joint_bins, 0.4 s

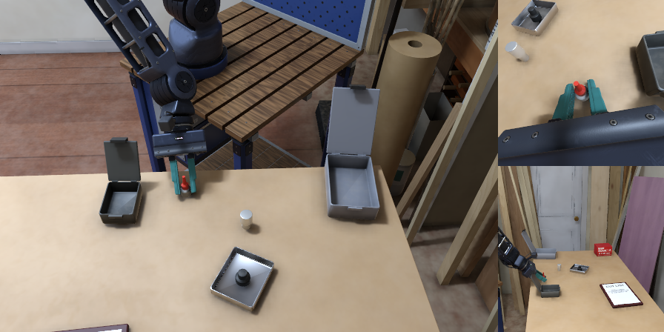R joints 7 39 59 139 28 -35 127, 574 361 20, 46 59 -66, 79 -61 0, 23. Camera 926 868 718, -51 -47 -72, -68 74 0

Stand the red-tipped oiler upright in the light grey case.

130 116 134 127 135 140 127 34
